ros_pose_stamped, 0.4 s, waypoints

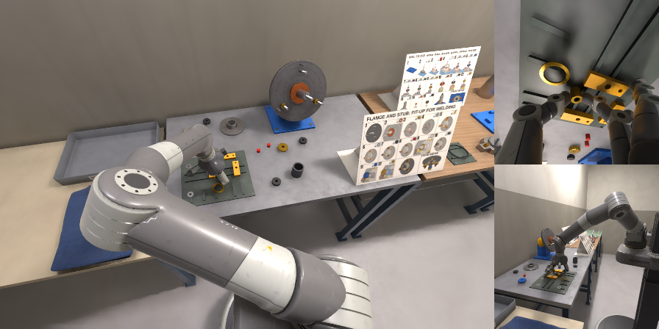R 542 265 899, 16 -19 -97, 86 50 5, 17, tips 0 -21 175, 30 103 173, 0 19 179, -30 103 172. Base. Head 0 54. Camera 14 157 1694, 59 0 -81, 0 -100 0
pose: {position: {x: 0.5416, y: 0.2649, z: 0.8987}, orientation: {x: 0.497, y: 0.859, z: -0.041, w: 0.120}}
gripper: {position: 0.0167}
thumb: {thumb_x: 0.0000, thumb_y: -0.0211, thumb_z: 0.1753}
index: {index_x: 0.0303, index_y: 0.1028, index_z: 0.1729}
middle: {middle_x: 0.0000, middle_y: 0.0189, middle_z: 0.1786}
ring: {ring_x: -0.0303, ring_y: 0.1030, ring_z: 0.1723}
base: {forward: 0.0000, left: 0.0000, turn_left: 0.000}
head: {pan: -0.001, tilt: 0.940}

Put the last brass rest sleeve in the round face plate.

pose: {position: {x: 0.5552, y: 0.2444, z: 0.9474}, orientation: {x: 0.524, y: 0.841, z: -0.023, w: 0.131}}
gripper: {position: 0.0017}
thumb: {thumb_x: 0.0000, thumb_y: -0.0136, thumb_z: 0.1728}
index: {index_x: 0.0303, index_y: 0.0972, index_z: 0.1758}
middle: {middle_x: 0.0000, middle_y: 0.0027, middle_z: 0.1719}
ring: {ring_x: -0.0303, ring_y: 0.0949, ring_z: 0.1767}
base: {forward: -0.0001, left: 0.0000, turn_left: 0.000}
